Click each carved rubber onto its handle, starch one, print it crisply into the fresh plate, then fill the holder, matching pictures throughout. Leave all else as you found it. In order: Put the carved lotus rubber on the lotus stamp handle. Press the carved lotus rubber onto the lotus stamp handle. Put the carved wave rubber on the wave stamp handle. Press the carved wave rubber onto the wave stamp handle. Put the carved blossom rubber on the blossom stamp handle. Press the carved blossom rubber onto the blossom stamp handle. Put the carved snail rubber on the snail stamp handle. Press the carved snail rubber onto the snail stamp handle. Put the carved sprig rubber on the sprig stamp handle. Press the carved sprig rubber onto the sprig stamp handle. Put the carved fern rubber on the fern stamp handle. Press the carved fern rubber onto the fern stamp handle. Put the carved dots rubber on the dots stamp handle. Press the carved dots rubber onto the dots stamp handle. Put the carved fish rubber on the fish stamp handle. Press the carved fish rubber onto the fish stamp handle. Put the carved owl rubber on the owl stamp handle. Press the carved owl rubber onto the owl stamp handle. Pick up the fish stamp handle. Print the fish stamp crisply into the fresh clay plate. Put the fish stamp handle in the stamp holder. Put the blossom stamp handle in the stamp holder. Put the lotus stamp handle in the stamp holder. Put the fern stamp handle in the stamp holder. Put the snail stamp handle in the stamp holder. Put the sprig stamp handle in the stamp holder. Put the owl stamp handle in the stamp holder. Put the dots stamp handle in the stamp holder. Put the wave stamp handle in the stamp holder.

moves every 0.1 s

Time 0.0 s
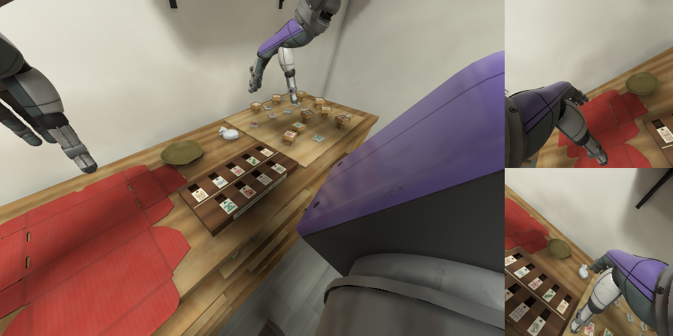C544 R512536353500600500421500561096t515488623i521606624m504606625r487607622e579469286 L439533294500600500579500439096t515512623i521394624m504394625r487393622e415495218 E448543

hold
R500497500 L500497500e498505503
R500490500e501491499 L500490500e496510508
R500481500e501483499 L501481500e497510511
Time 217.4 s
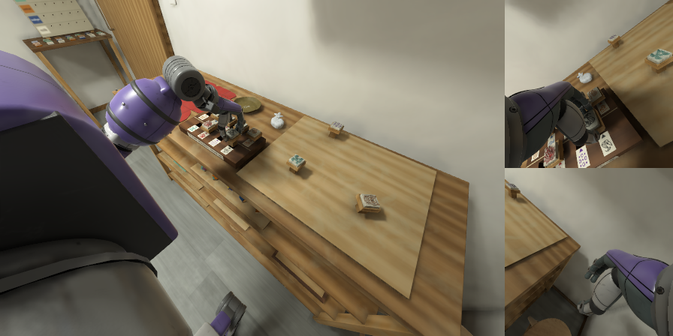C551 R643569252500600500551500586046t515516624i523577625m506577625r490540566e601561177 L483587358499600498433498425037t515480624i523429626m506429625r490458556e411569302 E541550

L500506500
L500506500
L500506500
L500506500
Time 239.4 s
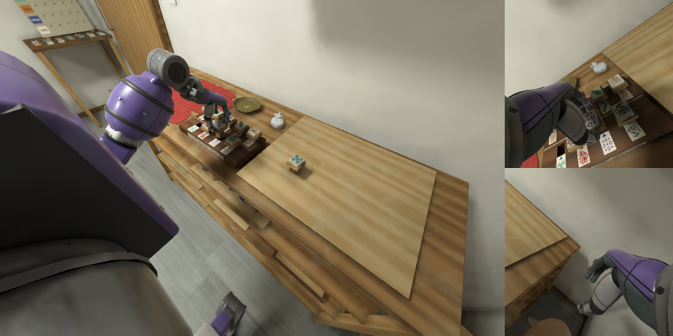C551 R643569252500600500551500586046t515516624i523577625m506577625r490540566e601561177 L471586368499600495438496421037t516480624i524428626m507428625r490457556e415573302 E541550

L500504500
L500505500
L500506500
L500506500
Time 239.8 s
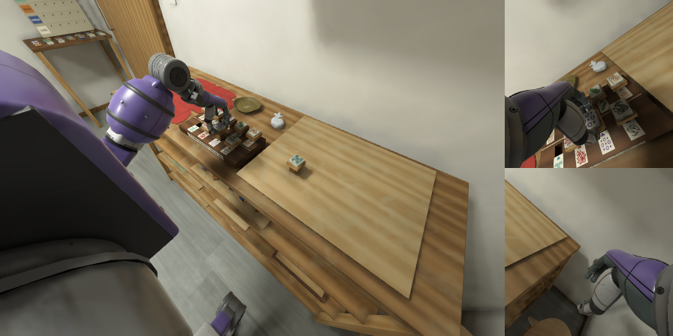C551 R643569252500600500551500586046t515516624i523577625m506577625r490540566e601561177 L471588368499600496438496421037t516480624i524428626m507428625r490457556e415574301 E541550

L500506500
L500507500
L500507500
L500506500
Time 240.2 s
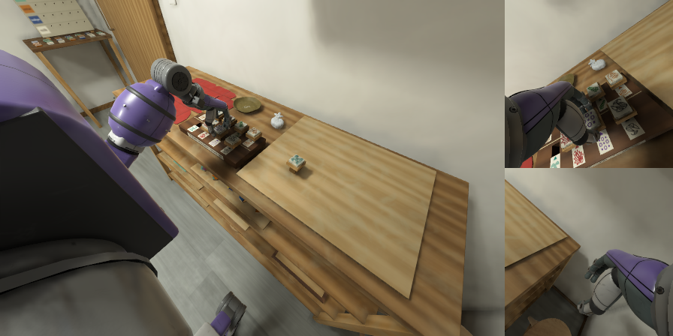C551 R643569252500600500551500586046t515516624i523577625m506577625r490540566e601561177 L471591368499600496438496421037t516480624i524428626m507428625r490457556e415575300 E541550

L500505500
L500504500
L499503500
L499502500
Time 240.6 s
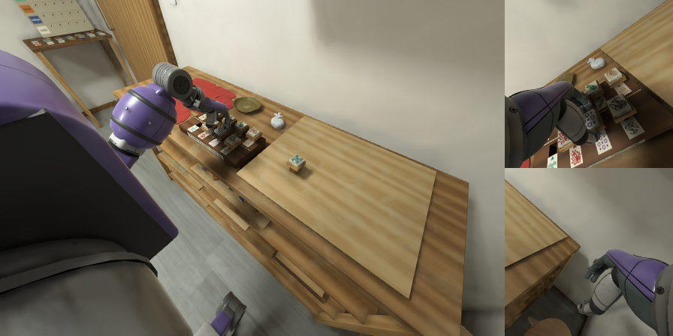C551 R643569252500600500551500586046t515516624i523577625m506577625r490540566e601561177 L471593368499600496438496421037t516480624i524428626m507428625r490457556e415576299 E541550

hold
L500501500
hold
hold
Lt501489498i499506499m500505499
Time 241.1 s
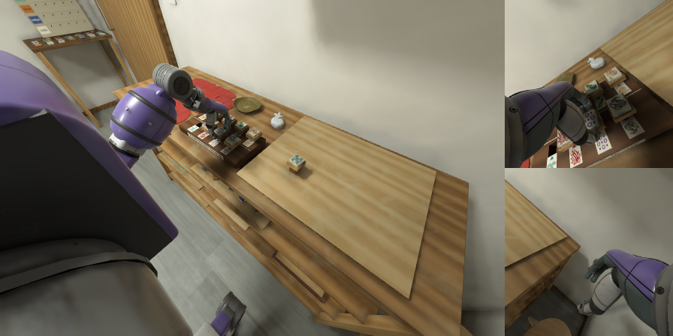C551 R643569252500600500551500586046t515516624i523577625m506577625r490540566e601561177 L471593368499600496438496421037t516480624i524428626m507428625r490457556e415576299 E541550

L500499500t499500500i500501500m500501500
Lt500501500i500499500m500499500
Lt500501500i500498500m500498500
Lt500501500i500498500m500498500
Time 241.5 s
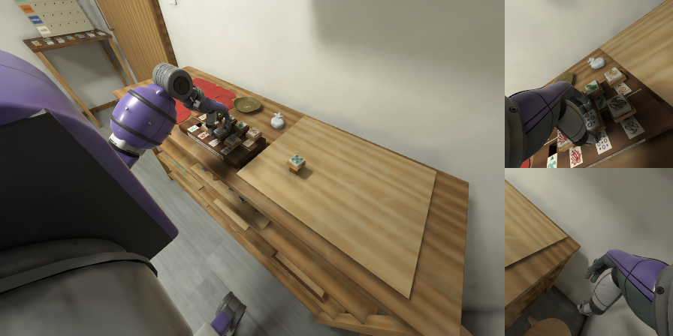C551 R643569252500600500551500586046t515516624i523577625m506577625r490540566e601561177 L471593368499600496438496421041t516482625i524426626m507427625r490457556e415576299 E541550

Lt500502500i500497500m500497500
Lt500503500
Lt500502500i500497500r500501502
L500495500t500503500i500496500m500496500r500501505
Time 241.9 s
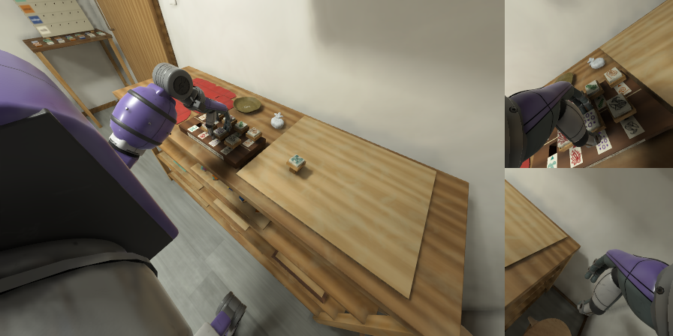C551 R643569252500600500551500586046t515516624i523577625m506577625r490540566e601561177 L471593368499600496438496421046t515485625i524423626m507424625r490457556e415576299 E541550

L501485499t500503500i500495500m500495500r500503506
L509477495r500502506
L523476487500501500500r500501505
L536481480500503500500
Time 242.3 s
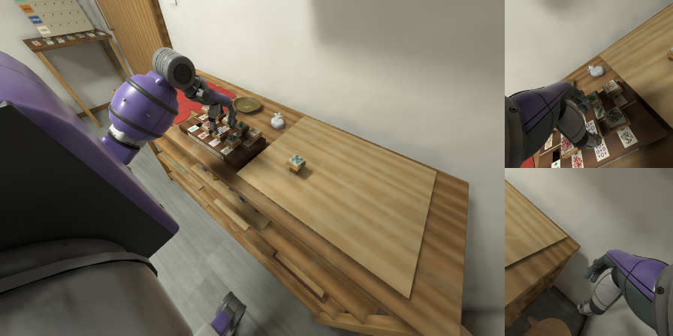C551 R643569252500600500551500586046t515516624i523577625m506577625r490540566e601561177 L477584365499600496438496422054t515487625i524418626m507419625r490460564e416573303 E541550

L544490475501504499500r500500502
L550496472501504499500e521506511
L551499470501504499500e526508512
L551499471501504499500e530508512
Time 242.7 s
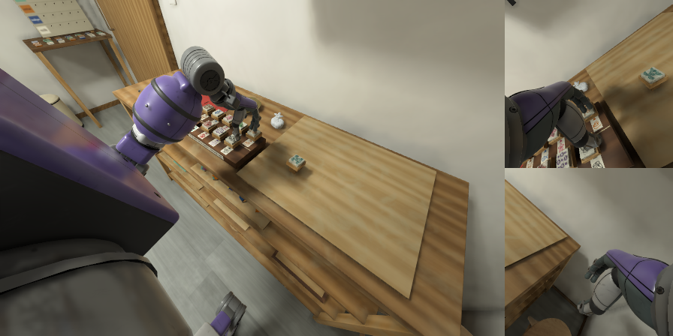C551 R642569252500600500551500586046t515516624i523577625m506577625r490540566e601561177 L497582353499600498433498425054t515488625i524418626m507419625r490460566e424574308 E541550

L551500470501504499500
L551499471500504499500
L551500471500504499500
L548499473501503499500
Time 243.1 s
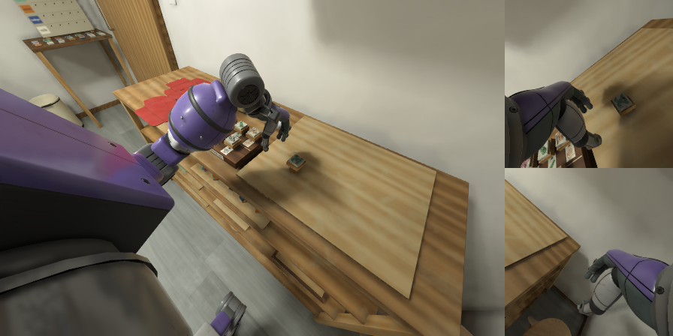C551 R643569252500600500551500586046t515516624i523577625m506577625r490540566e601561177 L516582343500600498430498429054t515488625i524418626m507419625r490460566e439577313 E541550

L545499474501503500500
L536502479501503500500
L525508486
L515510491500501499500
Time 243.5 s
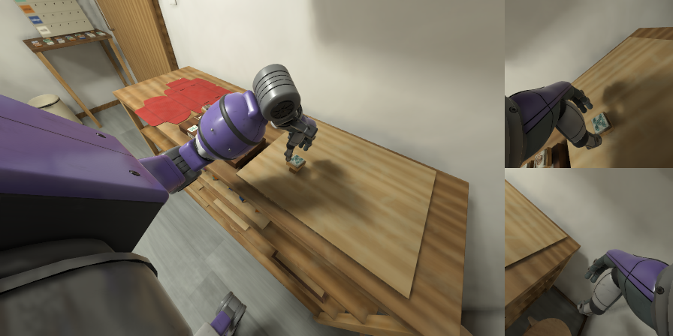C551 R643569252500600500551500586046t515516624i523577625m506577625r490540566e601561177 L531583334499600500427499431054t515488625i524418626m507419625r490460566e453579314 E541550

L506506496
hold
hold
hold
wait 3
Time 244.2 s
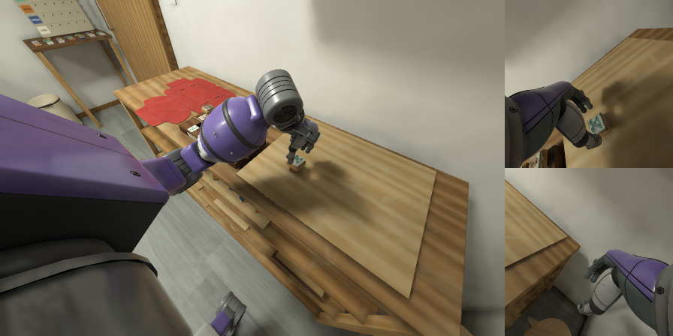C551 R643569252500600500551500586046t515516624i523577625m506577625r490540566e601561177 L533585333500600500427500431054t515488625i524418626m507419625r490460566e454580313 E541550

L500506500500501500500
L500512500
L500515500
L500514500
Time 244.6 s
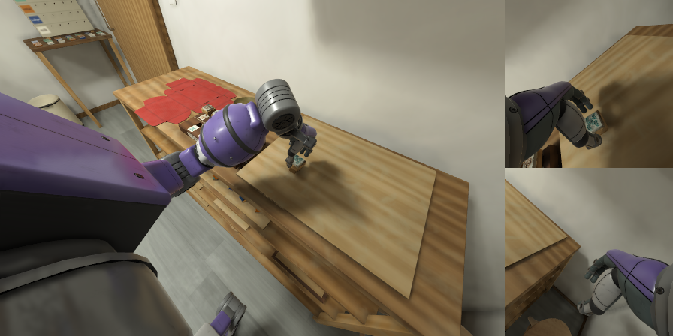C551 R643569252500600500551500586046t515516624i523577625m506577625r490540566e601561177 L533589333500600500427500432054t515488625i524418626m507419625r490460566e452582311 E541550

L500512500
L500509500
L500505500
hold
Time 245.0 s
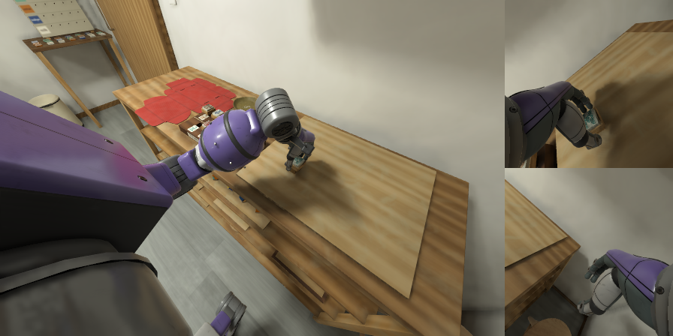C551 R643569252500600500551500586046t515516624i523577625m506577625r490540566e601561177 L533593333500600500427500432054t515488625i524418626m507419625r490460566e451583310 E541550

hold
Lt500497500i500503500m500503500
L501500501t500495500i500505500m500505500
Li500505500m500505500
Lt500496500i500506500m500505500
Lt500496500i500506500m500505500
